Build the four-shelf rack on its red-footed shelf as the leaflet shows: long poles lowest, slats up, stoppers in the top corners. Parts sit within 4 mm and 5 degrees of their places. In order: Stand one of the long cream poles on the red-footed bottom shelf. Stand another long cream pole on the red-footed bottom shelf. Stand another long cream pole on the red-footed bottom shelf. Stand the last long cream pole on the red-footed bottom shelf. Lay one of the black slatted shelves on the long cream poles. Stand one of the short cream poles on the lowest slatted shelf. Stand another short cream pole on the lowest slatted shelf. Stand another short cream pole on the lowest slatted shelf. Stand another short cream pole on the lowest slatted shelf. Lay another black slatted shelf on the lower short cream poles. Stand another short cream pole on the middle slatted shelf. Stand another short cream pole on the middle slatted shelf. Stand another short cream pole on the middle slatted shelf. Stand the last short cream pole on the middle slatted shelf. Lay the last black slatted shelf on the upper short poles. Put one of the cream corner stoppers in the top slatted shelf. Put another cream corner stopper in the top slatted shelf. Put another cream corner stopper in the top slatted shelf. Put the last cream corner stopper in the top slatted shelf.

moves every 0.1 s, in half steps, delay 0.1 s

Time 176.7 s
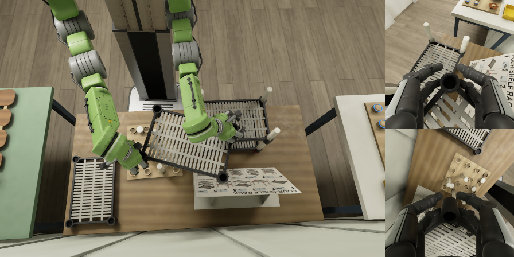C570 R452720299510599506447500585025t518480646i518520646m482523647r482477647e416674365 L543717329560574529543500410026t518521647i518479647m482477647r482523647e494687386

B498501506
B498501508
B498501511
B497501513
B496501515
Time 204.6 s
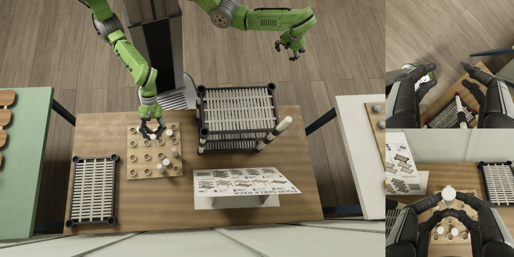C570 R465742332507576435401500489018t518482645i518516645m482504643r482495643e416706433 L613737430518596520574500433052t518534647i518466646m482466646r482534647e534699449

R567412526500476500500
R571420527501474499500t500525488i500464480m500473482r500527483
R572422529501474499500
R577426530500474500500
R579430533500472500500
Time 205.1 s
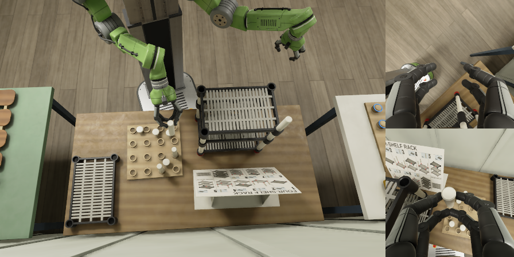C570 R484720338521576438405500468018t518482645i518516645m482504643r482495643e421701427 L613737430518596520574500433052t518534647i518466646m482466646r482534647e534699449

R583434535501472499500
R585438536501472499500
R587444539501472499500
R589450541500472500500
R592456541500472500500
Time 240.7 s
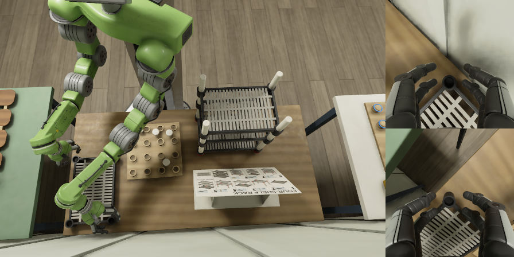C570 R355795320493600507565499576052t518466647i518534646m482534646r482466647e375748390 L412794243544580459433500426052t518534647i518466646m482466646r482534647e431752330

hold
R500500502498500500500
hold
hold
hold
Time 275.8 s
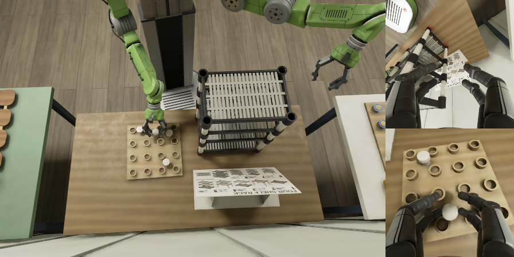C570 R455802351495579439400500508039t518472646i518527646m482527646r482473646e427715449 L629706373472588462580500440052t518534647i518466647m482466647r482534647e581673432

Rt500504500
Rt500505500i500495500
Rt500503499i500495499m500495499r500505499
Rt500514496i500481493m500480494r500520494
Rt500503500i500498500m500495500r500505500
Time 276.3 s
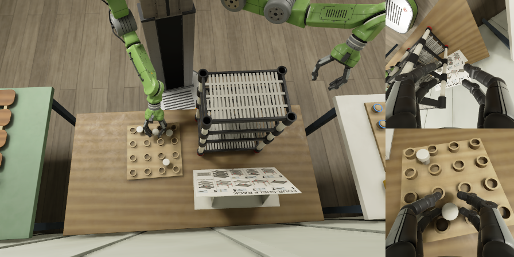C570 R455803351495579439400500508026t518478646i518520646m482526646r482475646e427715449 L629706374472588462580500440052t518534647i518466647m482466647r482534647e581673432

Rt500501500i500498500m500497500r500503500
R499490501t500507497i500489496m500481494r500519494
R499470501t500518491i500474486m500468486r500531486
R499442501t500514494i500479490m500473489r500527489
R500414500t500490505i500515506m500497501r500503501
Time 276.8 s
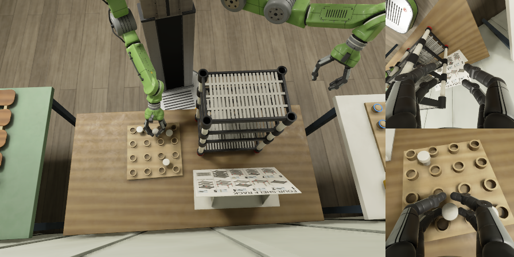C570 R455800351495579439400500508000t518491642i518504641m482522646r482478646e426715450 L629706374472588462580500440052t518534647i518466647m482466647r482534647e581673432

R503394497t500489505i500517507m500496501r500504501
R505384494499498501500
R508384491499496501500m500494499r500506499
R512386490500492500500m500493498r500507498
R517386488500490500500m500492498r500508498
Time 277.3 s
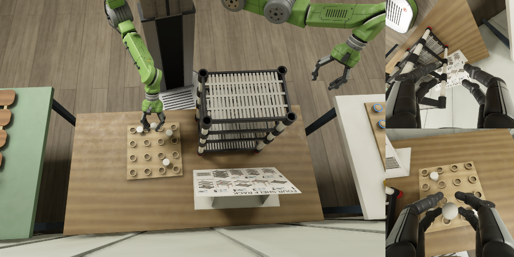C570 R457774350496579438400500506022t518481647i518518647m482523648r482476648e423708455 L629706374472588462580500440052t518534647i518466647m482466647r482534647e581673432

R521386484500488500500e505490489
R525388482500486500500m500491498r500509498e511500480
R531388482500486500500m500490497r500510497e515498470
R535390480500484500500
R539392479500482500500m500489497r500511497
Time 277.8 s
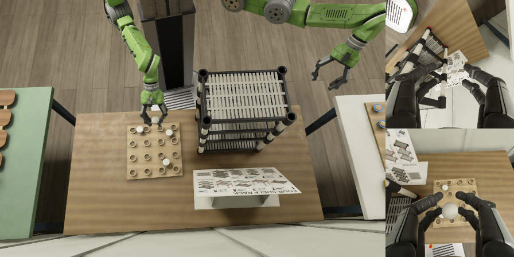C570 R464742346504579438400500494023t518481647i518519647m482523648r482477648e426704450 L629706374472588462580500440052t518534647i518466647m482466647r482534647e581673432

R543396477501482501500r500512497
R549398477501482501500m500488496r500512496
R553400476501482499500m500487496r500513496
R559404475501482499500
R563408477500480500500m500486496r500514496
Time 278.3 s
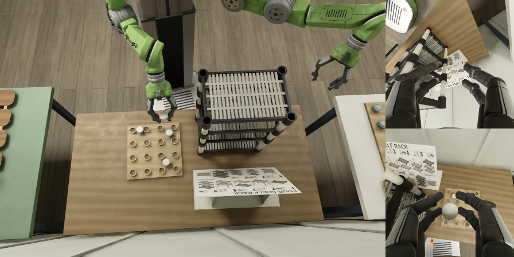C570 R477715339513579440402500478023t518481647i518519647m482523648r482477648e434698435 L629706374472588462580500440052t518534647i518466647m482466647r482534647e581673432

R569412477499480499500m500486495r500515495e546470431
R574418476499480499500m500485495e553474426
R578422478500480500500r500516495e558474423
R586428479501478499500m500484494r500516494e561468429
R590434480500478497500r500517494
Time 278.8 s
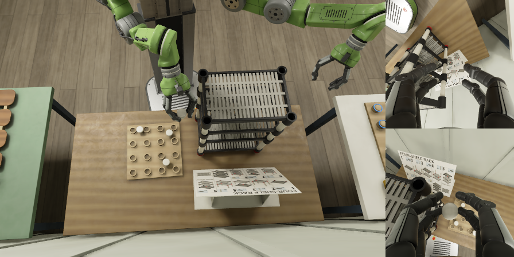C570 R495696333522579443407499463023t518481647i518519647m482523647r482477648e445692420 L629706374472588462580500441052t518534647i518466647m482466647r482534647e581673432

R591440481499480499500m500483494
R597448484499480499500r500518494
R601454485499480499500m500482494r500518493
R604462488500482497500m500481494r500519493
R609470492500482497500
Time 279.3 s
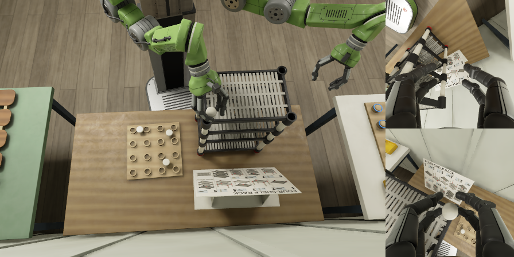C570 R521681328532579448416499446023t518481647i518519647m482523647r482478647e461680405 L629706374472588462580500441052t518534647i518466647m482466647r482534647e581673432

R609480495499482499500m500480493r500519493
R609488498499482499500r500520493
R612494501498484496500m500479493
R612500503498486496500r500521492
R611508508497486497500m500478492
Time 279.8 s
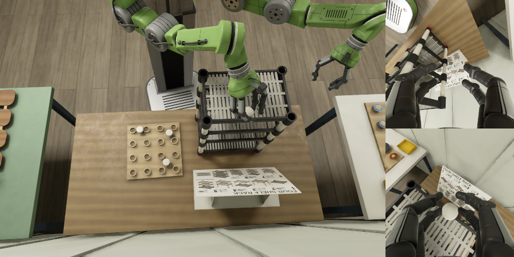C570 R554676326540580455426500433023t518481647i518519647m482523647r482478647e481667397 L629706373472588462580500441052t518534647i518466647m482466647r482534647e581673432

R609516512497488497500r500522492
R609522515500488497500m500477492
R605528516500492497500r500523491
R594532517498496496500m500476491
R571534517
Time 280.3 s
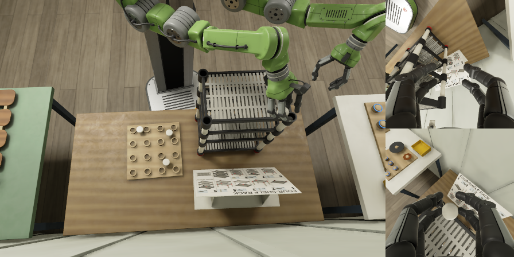C570 R580680329544580459432499427023t518481647i518519647m482523647r482478647e493659395 L629706374472588462580500441052t518534647i518466647m482466647r482534647e581673432

R539530511m500475491r500524491
R513524507m500475490
R500516503m500474490r500525490
hold
Rm500473490r500526490
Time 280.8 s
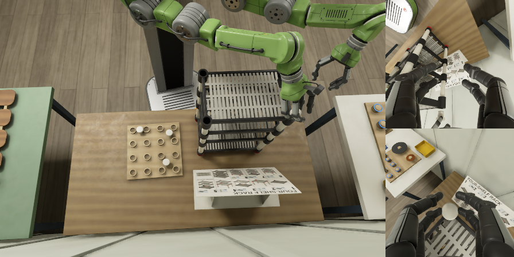C570 R591687331545579458432500427023t518481647i518519647m482522647r482478647e499658396 L629706374472588462580500441052t518534647i518466647m482466647r482534647e581673432

Rm500473489
Rr500527489
Rm500472489
R494498503
R494496503m500471488r500528488
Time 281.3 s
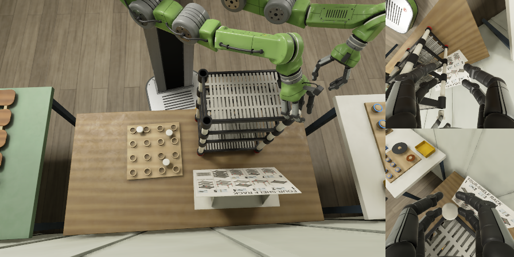C570 R591687331545579458432500426023t518481647i518519647m482522647r482478647e499658396 L629706374472588462580500440052t518534647i518466647m482466647r482534647e581673432

hold
Rr500529488
Rm500470488
Rm500470487
R496504504m500469487r500530487
R495510506
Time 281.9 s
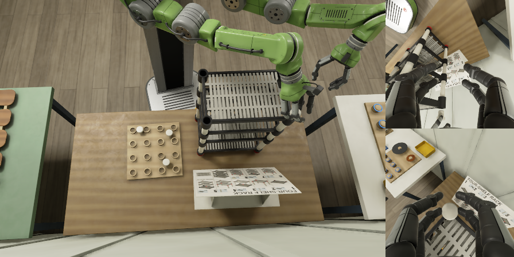C570 R591687331545579458432500426023t518481647i518519647m482522647r482478647e499659396 L629706373472588462580500440052t518534647i518466647m482466647r482534647e581673432

R494518503r500531487
R496524502m500468486
R496528502r500532486
R497524503
R496514504
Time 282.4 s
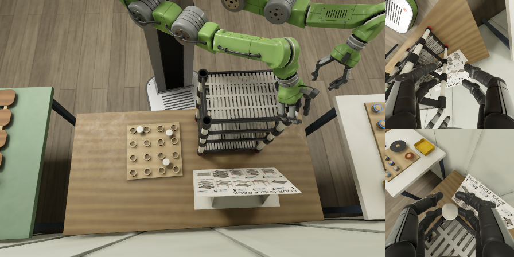C570 R591693331545579458432500427023t518481647i518519647m482522647r482478647e498662397 L629706373472588462580500440052t518534647i518466647m482466647r482534647e581673432

R494506503m500467485r500533485
hold
Rm500466485
Rr500534485
Rt500496500i500504500m500469486r500531486
Rt500491500i500510500m500475488r500525488
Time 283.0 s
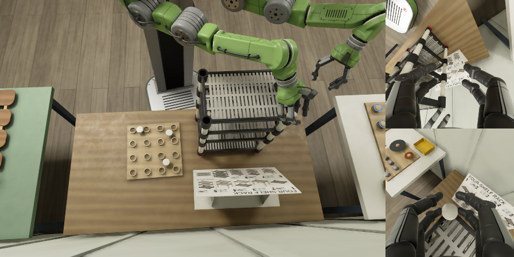C570 R591694331545579458432500426024t518480647i518520647m482522647r482478647e498663397 L629706374472588462580500440052t518534647i518466647m482466647r482534647e581673432

Rt500486500i500515500m500482490r500518490
Rt500483500i500518500m500490492r500511492
Rt500485500i500516500m500496495r500505495
Rt500490500m500500497r500501497
R497492503500498500500m500503499r500497499
